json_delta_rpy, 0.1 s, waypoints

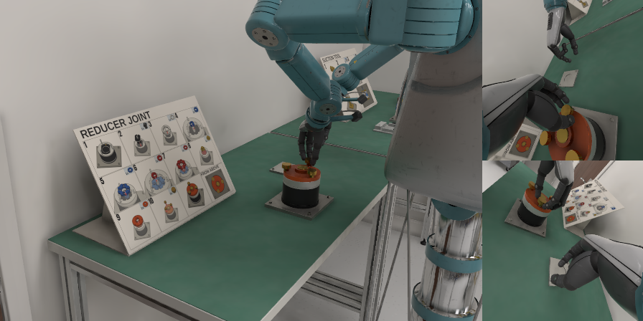R 528 -146 104, 0 0 -100, 25 97 0, 10, tips 16 29 124, 15 65 126, 7 43 74. L 421 20 123, 0 -1 -100, -89 45 -1, 26, tips 15 -26 124, 24 -67 125, 6 -68 125. Base. Camera -364 1022 589, 68 -64 -36, -68 -73 3

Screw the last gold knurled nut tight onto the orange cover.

{"right": {"position": {"x": -0.2, "y": 0.7, "z": -0.3}, "rotation": {"roll": 0.0, "pitch": -0.1, "yaw": -0.3}, "thumb": {"thumb_x": 0.0, "thumb_y": -0.6, "thumb_z": 0.0}, "index": {"index_x": -0.1, "index_y": 0.7, "index_z": -0.9}, "middle": {"middle_x": 0.0, "middle_y": 0.1, "middle_z": 0.2}}, "left": {"position": {"x": -0.6, "y": 1.6, "z": -0.9}, "rotation": {"roll": 0.2, "pitch": -0.1, "yaw": 50.4}, "grip": 0.26, "thumb": {"thumb_x": 0.3, "thumb_y": -0.6, "thumb_z": -0.1}, "index": {"index_x": 0.0, "index_y": 0.5, "index_z": 0.0}, "middle": {"middle_x": 0.0, "middle_y": 1.7, "middle_z": -1.0}}, "base": {"forward": -0.1, "left": -0.1, "turn_left": 0.0}}
